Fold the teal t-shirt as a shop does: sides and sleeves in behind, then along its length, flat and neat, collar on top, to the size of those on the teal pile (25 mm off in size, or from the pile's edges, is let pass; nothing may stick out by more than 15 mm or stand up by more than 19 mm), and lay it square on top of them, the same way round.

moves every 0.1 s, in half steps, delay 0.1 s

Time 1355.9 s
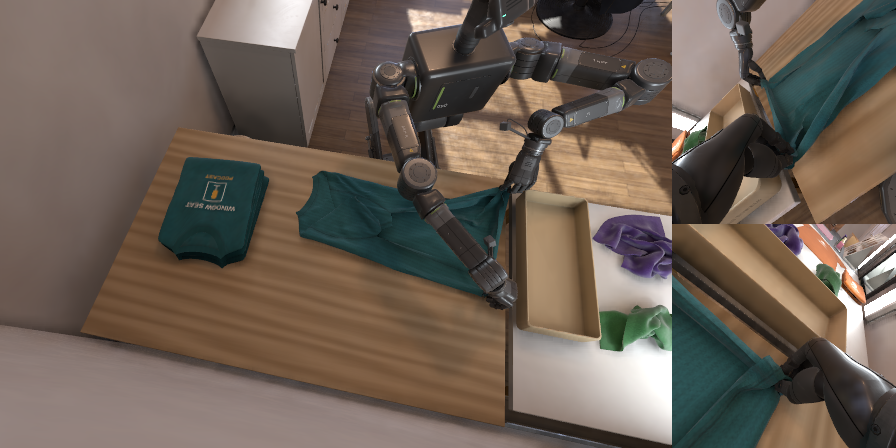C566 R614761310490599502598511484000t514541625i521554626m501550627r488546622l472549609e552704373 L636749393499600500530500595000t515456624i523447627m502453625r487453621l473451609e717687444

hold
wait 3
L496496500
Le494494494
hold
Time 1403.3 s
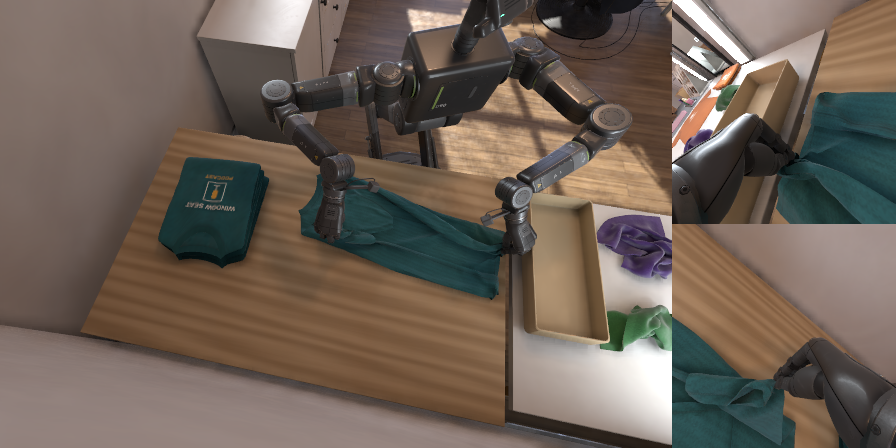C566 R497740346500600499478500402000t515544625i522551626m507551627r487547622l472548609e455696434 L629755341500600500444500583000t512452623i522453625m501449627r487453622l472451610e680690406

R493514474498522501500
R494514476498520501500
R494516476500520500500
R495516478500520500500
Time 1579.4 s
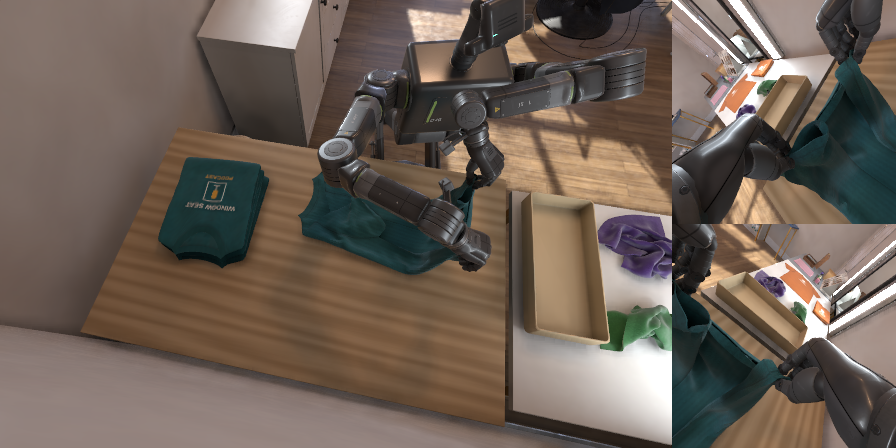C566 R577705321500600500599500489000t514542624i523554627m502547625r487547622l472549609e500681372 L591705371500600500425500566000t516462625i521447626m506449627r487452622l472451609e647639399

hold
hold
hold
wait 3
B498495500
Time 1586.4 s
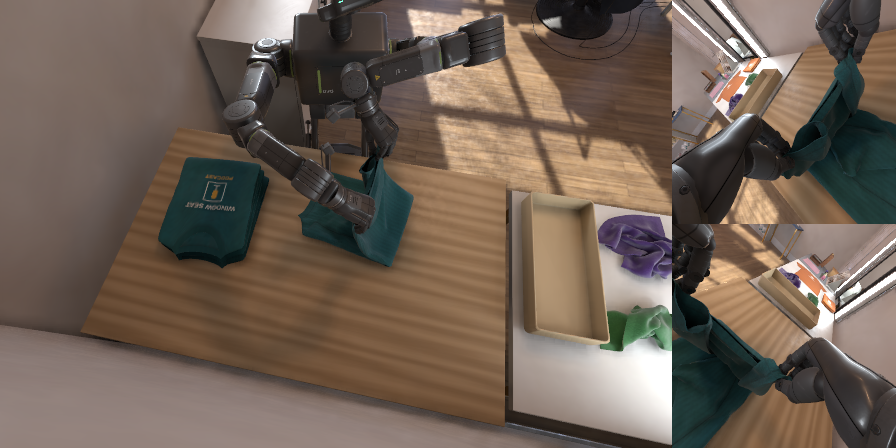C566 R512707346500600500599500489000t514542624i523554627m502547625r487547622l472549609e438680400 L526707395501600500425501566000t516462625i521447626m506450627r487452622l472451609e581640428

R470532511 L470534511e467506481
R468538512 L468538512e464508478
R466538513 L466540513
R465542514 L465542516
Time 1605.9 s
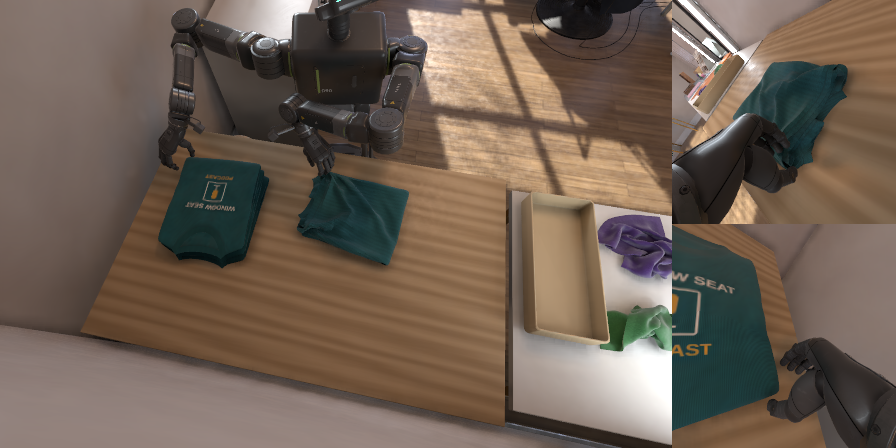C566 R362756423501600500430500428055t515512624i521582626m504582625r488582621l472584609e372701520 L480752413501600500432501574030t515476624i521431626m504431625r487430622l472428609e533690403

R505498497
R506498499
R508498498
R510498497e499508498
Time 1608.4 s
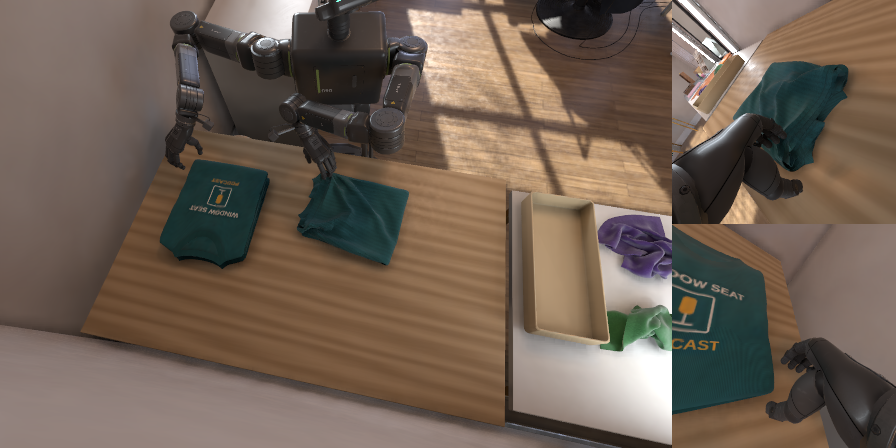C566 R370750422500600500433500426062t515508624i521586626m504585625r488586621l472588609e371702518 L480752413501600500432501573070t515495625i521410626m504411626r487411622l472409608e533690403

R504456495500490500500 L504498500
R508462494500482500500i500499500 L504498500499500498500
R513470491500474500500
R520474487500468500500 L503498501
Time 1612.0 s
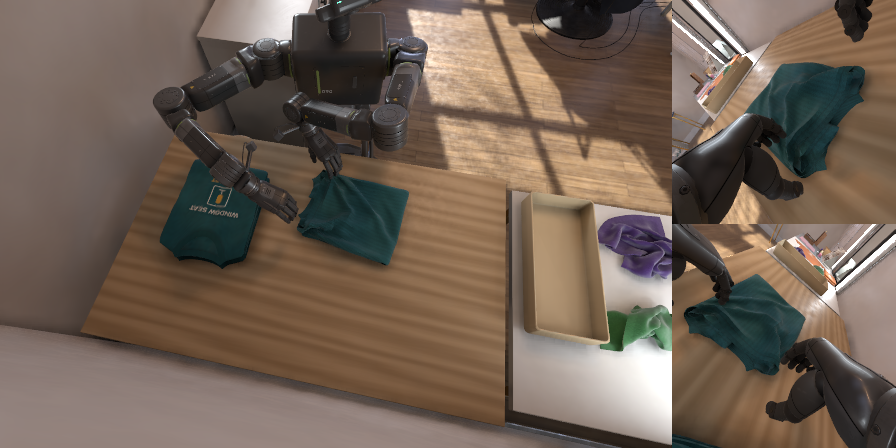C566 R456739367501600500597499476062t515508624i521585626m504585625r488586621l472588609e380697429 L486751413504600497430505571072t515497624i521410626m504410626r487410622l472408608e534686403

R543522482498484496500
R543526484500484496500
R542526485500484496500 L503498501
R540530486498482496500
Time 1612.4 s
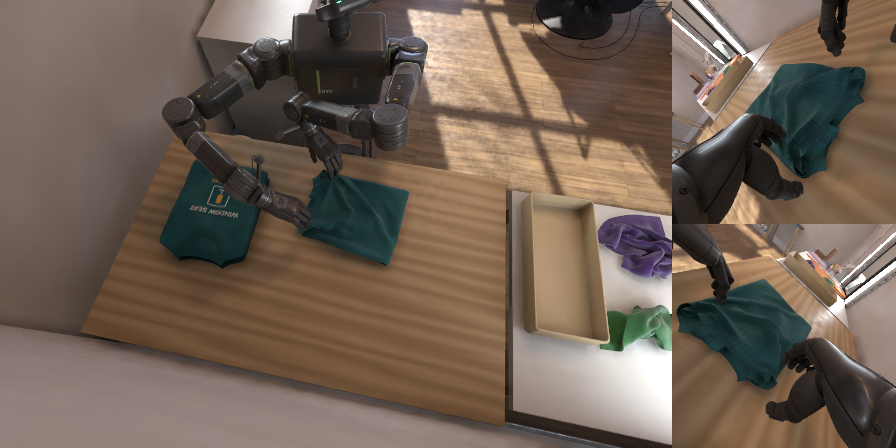C566 R466745363504600501599496490062t515508624i521585626m504585625r488586621l472588609e389700419 L486751413504600496430505571072t515497624i521410626m504410626r487410622l472408608e534686403

R536528488498484496500 L503498501499500498500
R522518495
L502498504500500500500
R502498504498500501500
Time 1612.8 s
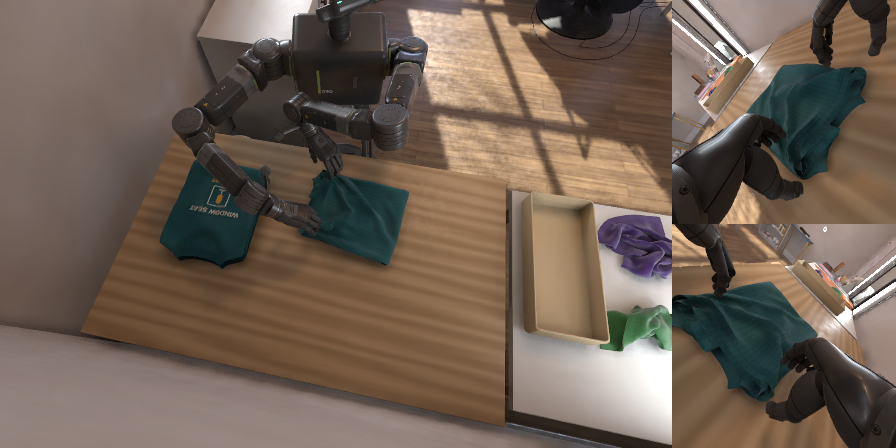C566 R471750361505600500600495497062t515508624i521585626m504585625r488586621l472588609e393703416 L486751413504600496430506571072t515497624i521410626m504410626r487410622l472408608e534686403

R501496502
R504496503 L505498504
R509494513501500502500 L510496519e498494501
R515492524 L516492535500502500500e496484505
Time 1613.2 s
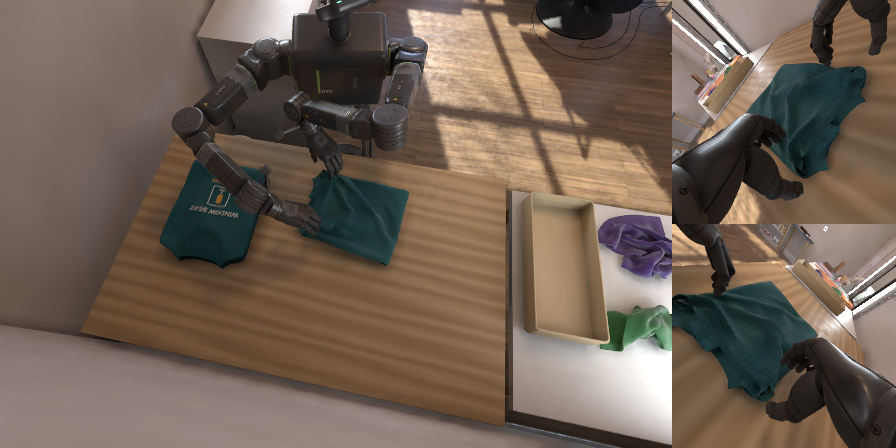C566 R471749362505600500600495498062t515508624i521585626m504585625r488586621l472588609e393703416 L487750414504600496430506571072t515497624i521410626m504410626r487410622l472408608e534685403

R517492527500500504500 L517490541e492484506
R517494527 L516492539500502500500e495490503
R517498527500500504500 L514496531500504500500
R516498526500500504500 L509494522e495488503
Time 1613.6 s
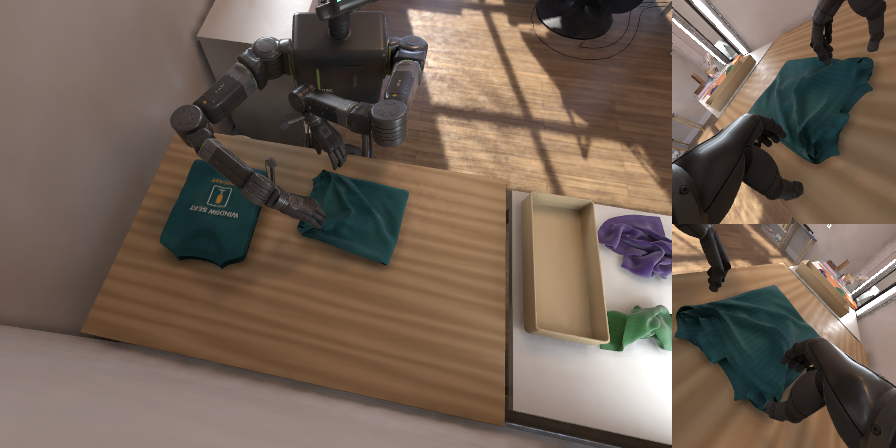C566 R474749367502600500600498497062t515508624i521585626m504585625r488586621l472588609e392702416 L490749422504600496431506572072t515497624i521410626m504410626r487410622l472408608e533683404

R517496523 L506494515500504500500e484430522
R516498526499500503500 L506496511500502500500e474382545
R514500527e498492501 L506496506e481412537
R514506527e498496501 Le494468514
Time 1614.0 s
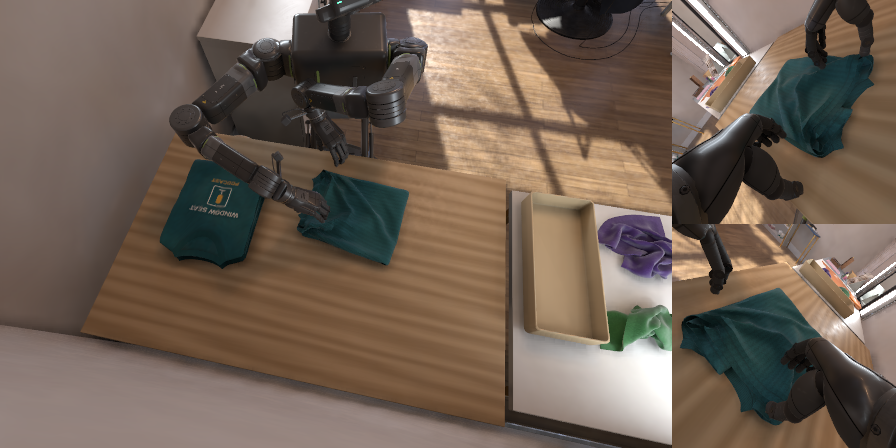C566 R477749372500600500600500498062t515508624i521585626m504585625r488586621l472588609e392701416 L491749424504600495433506574072t515497624i521410626m504410626r487410622l472408608e530669408

R514510522e500502500
R513514520e500506500
R507514514e497506504 L501498502
R504514507
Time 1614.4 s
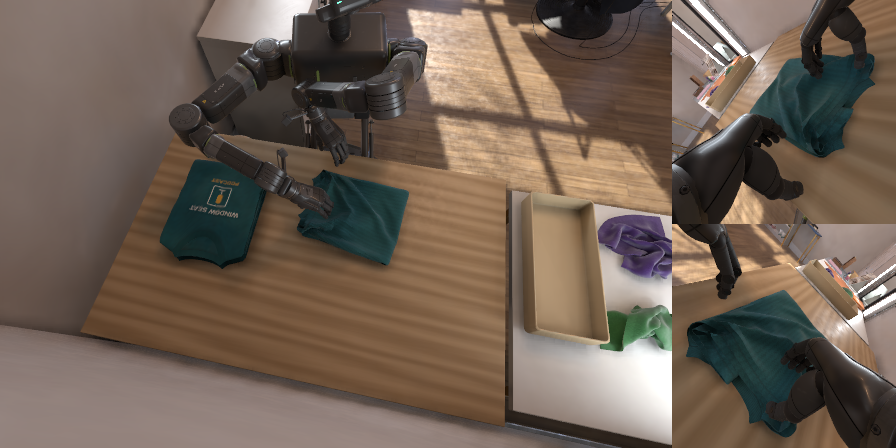C566 R480751376500600500600500498062t515509624i521585626m504585625r488586621l472588609e392701417 L491749424504600496433506574072t515497624i521410626m504410626r487410622l472408608e529665410

R502518504
R502524504
R503524501
R503520501
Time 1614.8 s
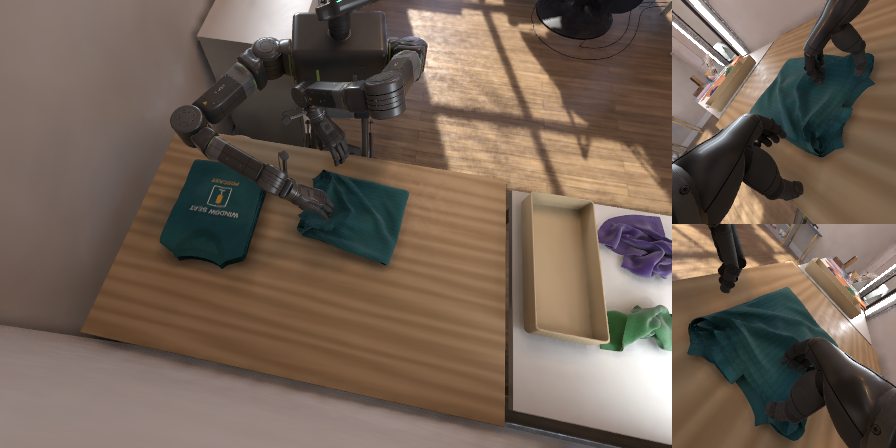C566 R480757377500600500600500498062t515508624i521585626m504585625r488586621l472588609e392703417 L491749424504600496433506574072t515497624i521410626m504410626r487410622l472408608e529665410

R500512500
R499504498
R496500493
R493500488
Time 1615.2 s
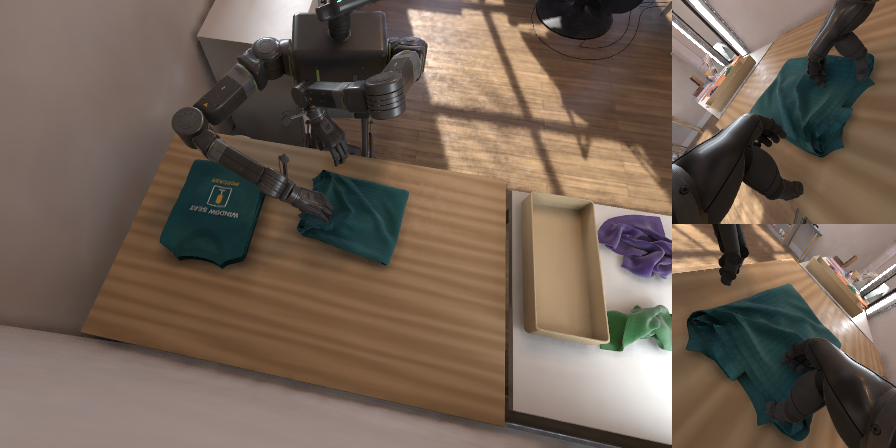C566 R479759376500600500600500497062t515508624i521585626m504585625r488586621l472588609e392704417 L491749424504600496433506574072t515497624i521410626m504410626r487410622l472408608e529665410

R492498484
R491498480
R491498478
R489498479
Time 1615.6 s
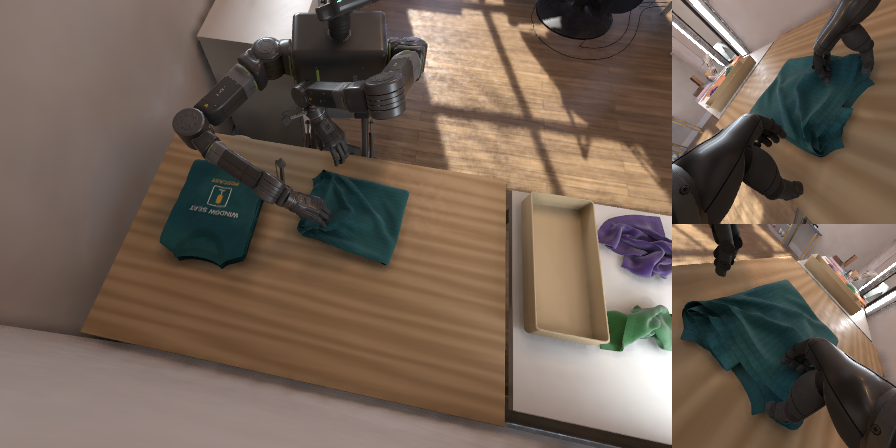C566 R477759372500600500600500497062t515508624i521585626m504585625r488586621l472588609e392705417 L491749424504600496433506574072t515497624i521410626m504410626r487410622l472408608e529665410

R490498481 Le502512495
R490500481
R491500482501500497500 L501500497500498500500e504518491
R490498485500500496500e500500500 L499500494e507524487
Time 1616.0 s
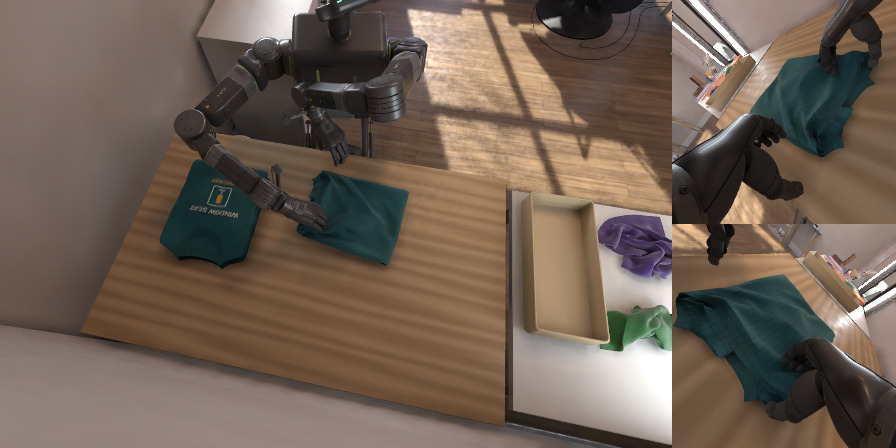C566 R475759367500600500600500498062t515508624i521585626m504585625r488586621l472588609e393706416 L491749424504600496433506574072t515497624i521410626m504410626r487410622l472408608e529667410

R490500485500500496500 L498500492e507526487
R489498483498500496500 L497500490e506520490
R491502487500500496500 L496502488e504520491
R492500484 L495502487500498500500e506526490
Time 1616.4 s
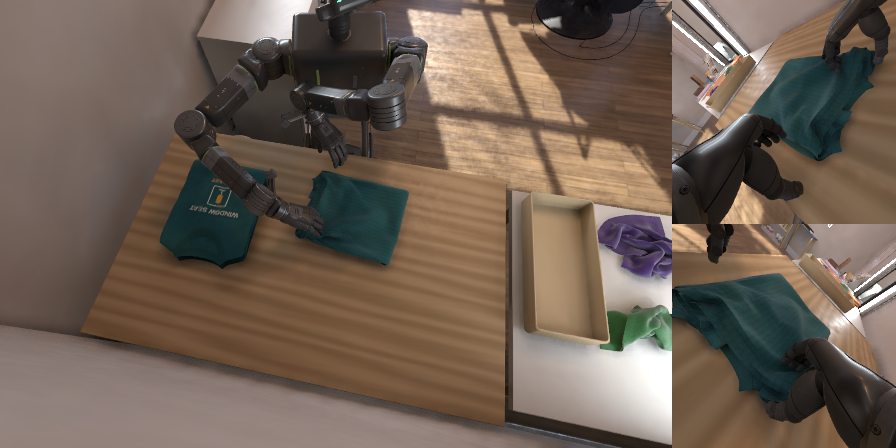C566 R472760364504600500600496498062t515508624i521585626m504585625r488586621l472588609e393706416 L490749422504600496432506573072t515497624i521410626m504410626r487410622l472408608e531671407

R492500484500500496500 L494500485e510526488
R493498488 L494500485e503520494
R495502496 L498502492e501510497
R499498498 Le500502500
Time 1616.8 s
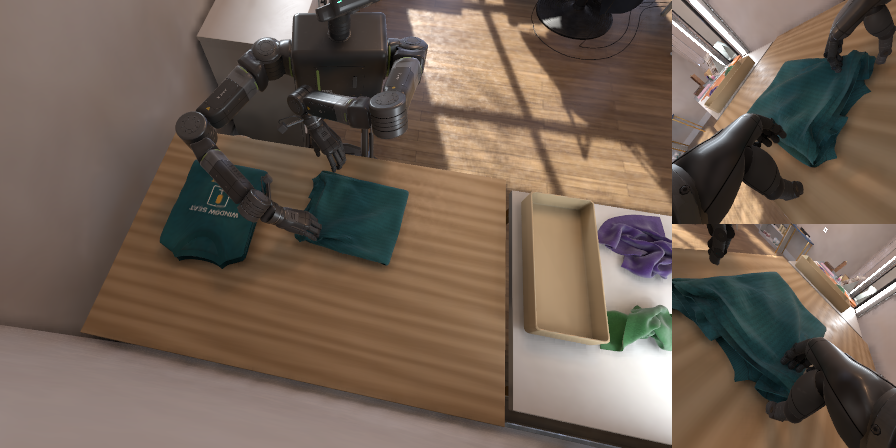C566 R470760360507600500600493498062t515508624i521585626m504585625r488586621l472588609e393708416 L488750419505600497431506572072t515497624i521410626m504410626r487410622l472408608e532676405

hold
hold
hold
hold
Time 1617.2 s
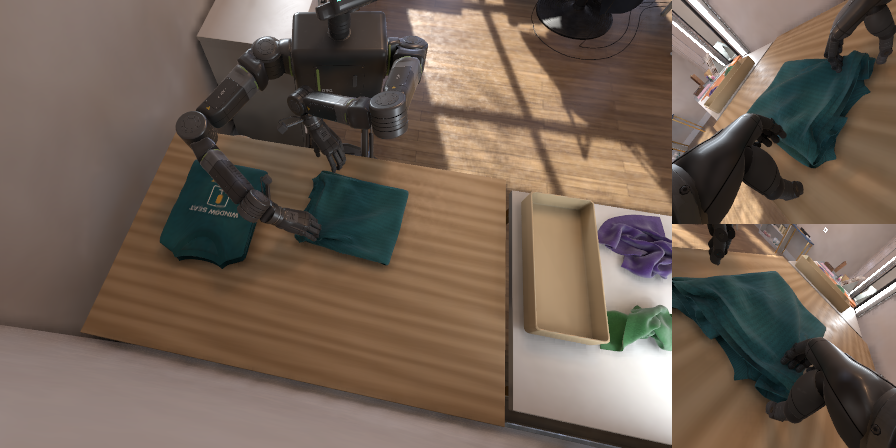C566 R470760360506600500600494498062t515508624i521585626m504585625r488586621l472588609e394708416 L488750418504600496431506572072t515497624i521410626m504410626r487410622l472408608e532677405

hold
R502496504
hold
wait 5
L497500486e509522491
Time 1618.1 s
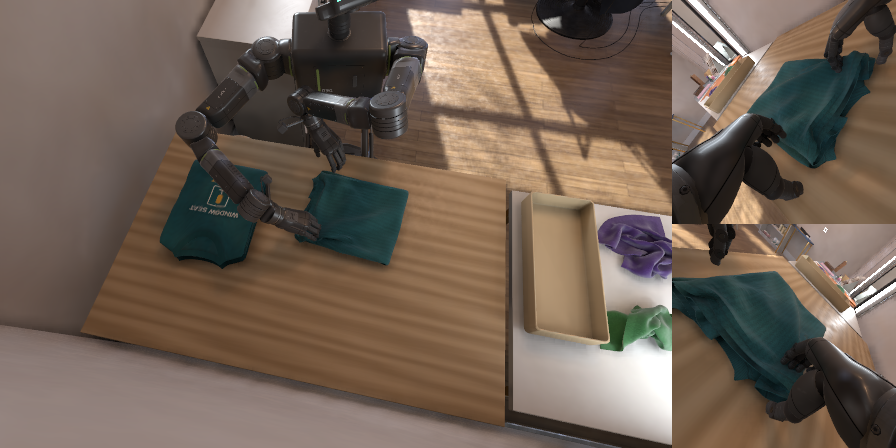C566 R470760360506600500600494498062t515508624i521585626m504585625r488586621l472588609e394708416 L488750418504600496431506572072t515497624i521410626m504410626r487410622l472408608e532677405

L493500470500498500500e515538485
L492502464e518540486
L494502467e513536491
L496506475498498501500e508526494
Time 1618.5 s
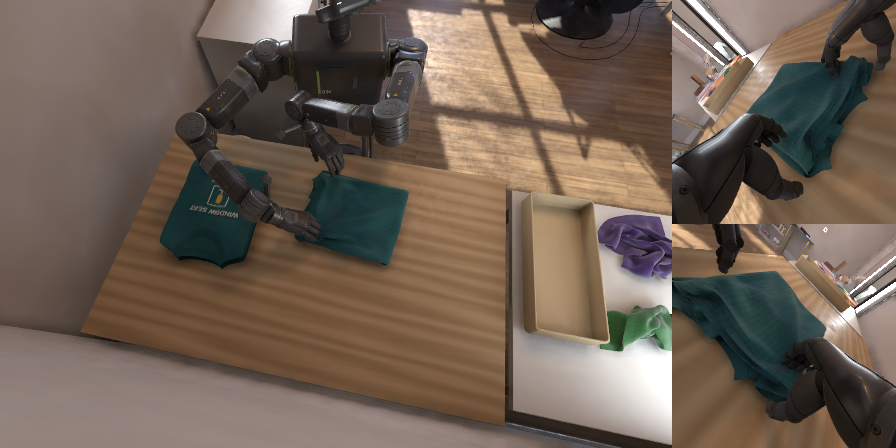C566 R470760360506600500600494498062t515508624i521585626m504585625r488586621l472588609e393708416 L487750412505600497431506572072t515497624i521410626m504410626r487410622l472408608e535684403

L496508480
L498508488
L500508496
L500514500
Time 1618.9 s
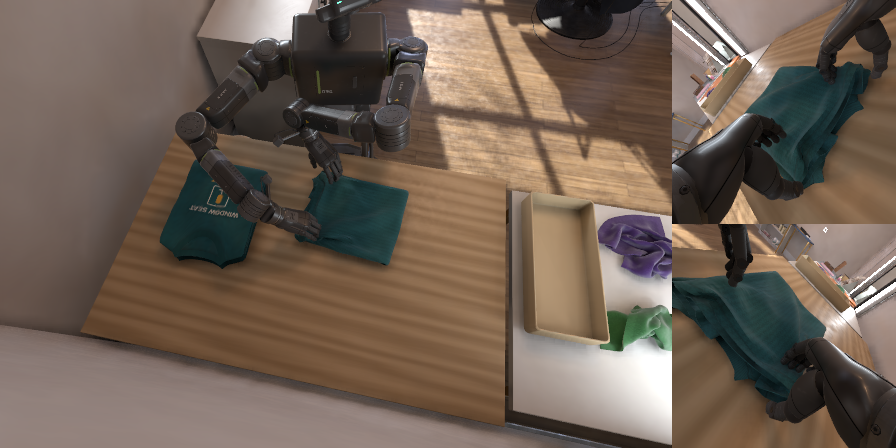C566 R470760360506600500600494498062t515508624i521585626m504585625r488586621l472588609e393708416 L486752408504600496430506571072t515497624i521410626m504410626r487410622l472408608e536686402

L501518502e501524497
L501522502e503536496
L503522501e501532497
L504518503e499522498
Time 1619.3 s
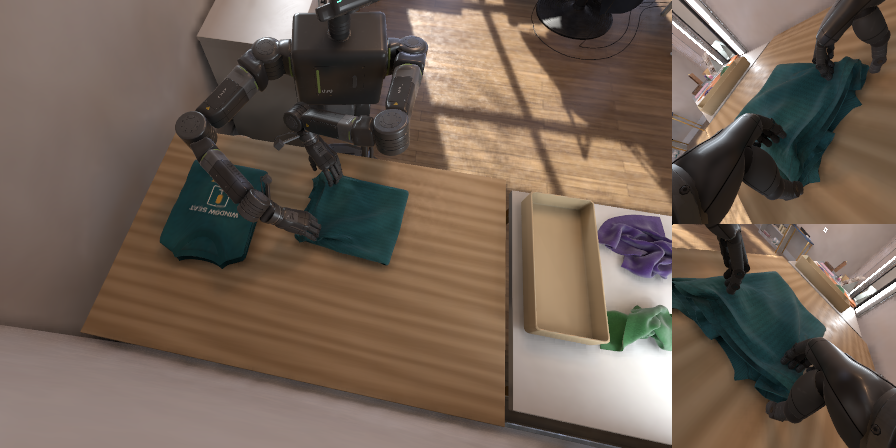C566 R470760360506600500600494498062t515508624i521585626m504585625r488586621l472588609e393708416 L486756408504600496430506571072t515497624i521410626m504410626r487410622l472408608e536691402

L502514504e497512499
L502508504
R502498504
R503498505 L503500505
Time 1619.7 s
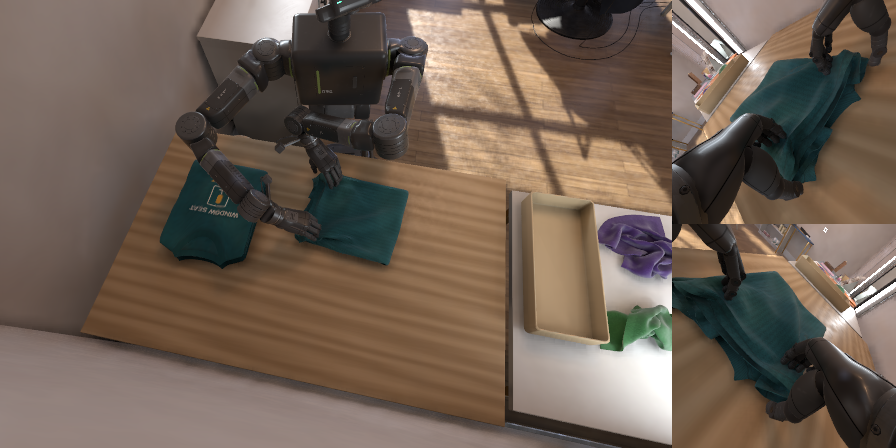C566 R470760360506600500600494498062t515508624i521585626m504585625r488586621l472588609e393708416 L486760408504600496430506571072t515497624i521410626m504410626r487410622l472408608e536694402

R504498507 L504500507
R504498507 L505498509499500498500
R505498509 L506498511
R504498512 L505498513
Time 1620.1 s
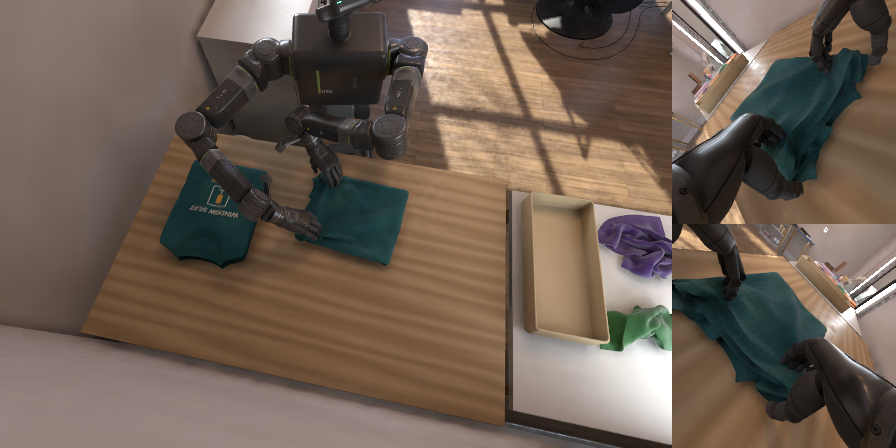C566 R470760361506600500600494498062t515508624i521585626m504585625r488586621l472588609e393708417 L486760409505600496430506571072t515497624i521410626m504410626r487410622l472408608e535694402

R504498512 L506500515
R507498512 L506498515e495494503
R507498512 L506498515497500499500e492490502
hold
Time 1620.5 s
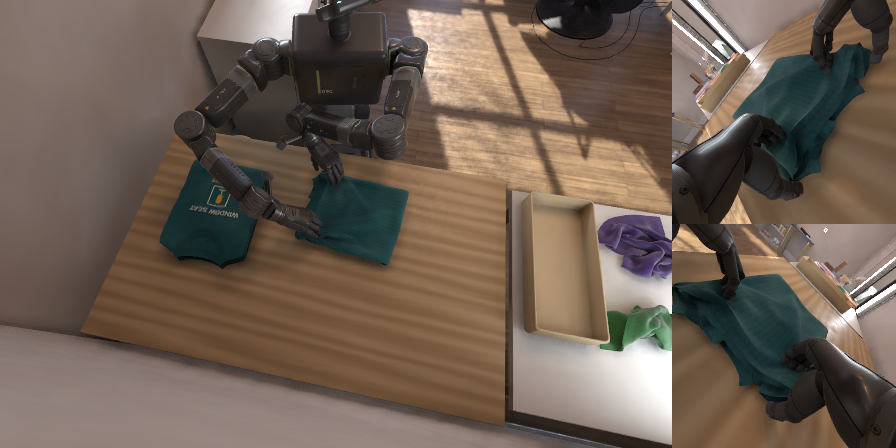C566 R471760363506600500600494498062t515508624i521585626m504585625r488586621l472588609e392708417 L487760411505600496430507571072t515497624i521410626m504410626r487410622l472408608e535694402

L503500505500500500500
hold
hold
hold
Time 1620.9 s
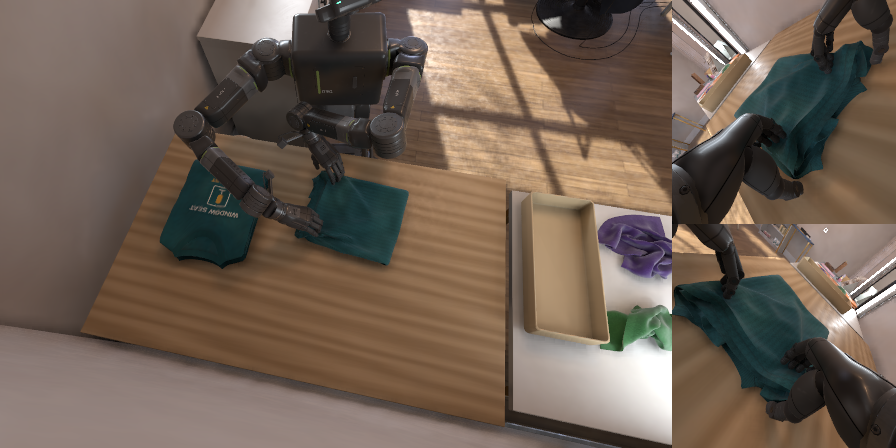C566 R471760364506600500600494498062t515508624i521585626m504585625r488586621l472588609e392708417 L487760412505600495430507571072t515497624i521410626m504410626r487410622l472408608e534694402

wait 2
R501488502499500498500
R501480502500500496500
R501478502
R500482500501500497500
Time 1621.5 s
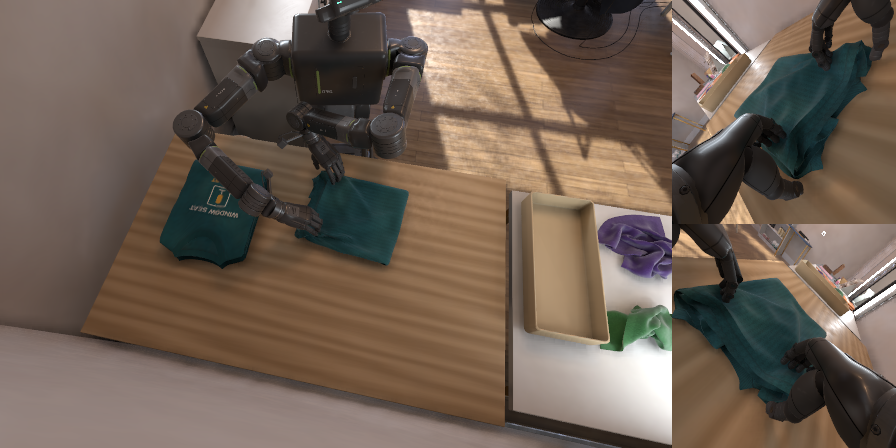C566 R471758364508600500600492498062t515508624i521585626m504585625r488586621l472588609e391708418 L487760413505600495430507571072t515497624i521410626m504410626r487410622l472408608e534694402

R500486500500500496500
R497492499500500496500
R496496493500500496500
R495498487499500494500
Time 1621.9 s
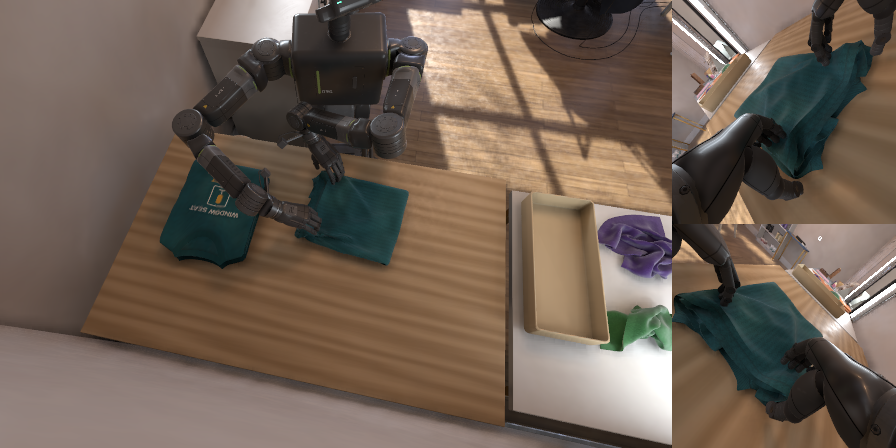C566 R471756364511599500599489498062t515508624i521585626m504585625r488586621l472588609e391708418 L487760413505600495430507571072t515497624i521410626m504410626r487410622l472408608e534694402

R496500488499500494500
R495502491500500496500
R497502495 L501498502497500499500
R502504499499500498500 L501500502496500497500
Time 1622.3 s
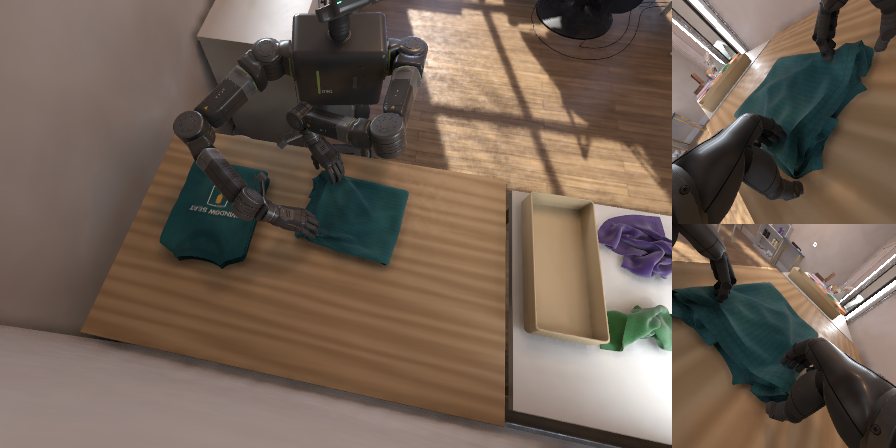C566 R469757361515599500599485498062t515508624i521585626m504585625r488586621l472588609e391710418 L487760412506600494430508571072t515497624i521410626m504410626r487410622l472408608e534694402

R503508501499500498500 L501502502495500496500e485492506
R501510502 L502504504495500496500e485492506
R501512502 L502504504495500496500e485496506
R503516501 L501506502495500496500e487500505
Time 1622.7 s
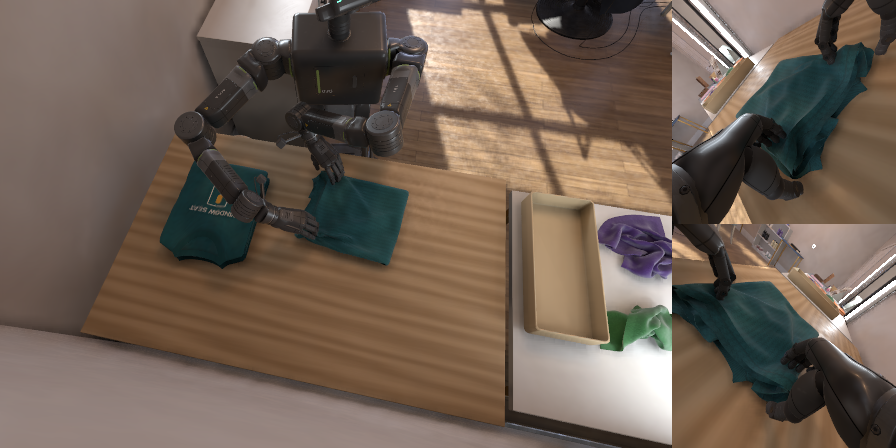C566 R470759361516599500599484498062t515508624i521585626m504585625r488586621l472588609e391711419 L487761413509599491431513571072t515497624i521410626m504410626r487410622l472408608e531693403

R503518501499500498500 L501506502e487500505
R503518501 L501508502496500497500e488502504
R501510502 Le490502503
R501500502500500500500
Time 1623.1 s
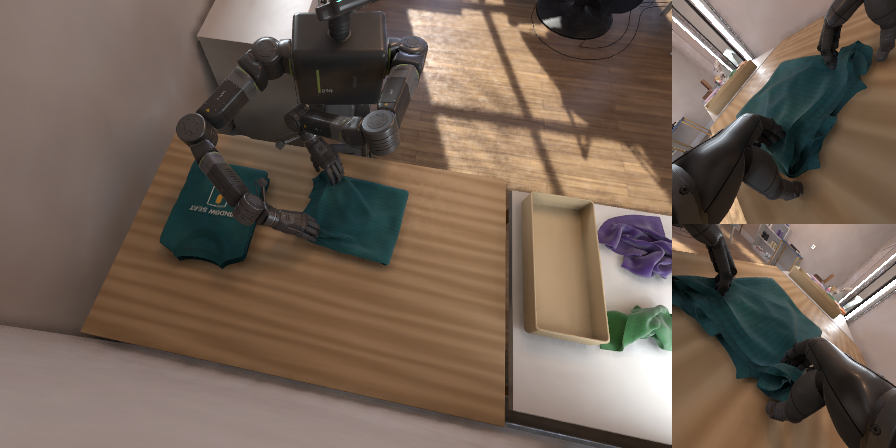C566 R470763360517598500598483498062t516509624i521585626m504586625r488586621l472588609e392713419 L487763412511599489431516570072t515496624i521410626m504410626r487410622l472408608e529693404

Rt499500500
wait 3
Rt500499500
Lt501501500
hold
R504500503t500504500i500497500m500496500r500496500l500496500 Lt500496500i500503500m500504500r500503500l500504501
R505500502499500498500t500505500i500496500m500495500r500495500l500495500 L503500501499500498500t500495500i500504500m500505500r500504500l500505501
R507500501500500496500i500496500m500495500r500495500l500495500 L506502499498500496500m500505500r500504500l500504500
